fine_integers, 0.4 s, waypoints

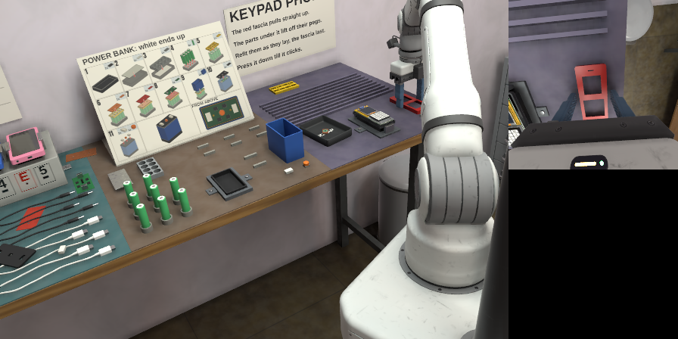R 416 -530 18, -1 -1 -100, -33 -94 1, 64. Base. Camera -193 666 648, 62 -57 -53, -73 -68 -12
41566,-53020,1787,30872,-5309,-69,6368,0,0,0

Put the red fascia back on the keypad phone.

41578,-53032,1404,30862,-5303,-55,4368,0,0,0
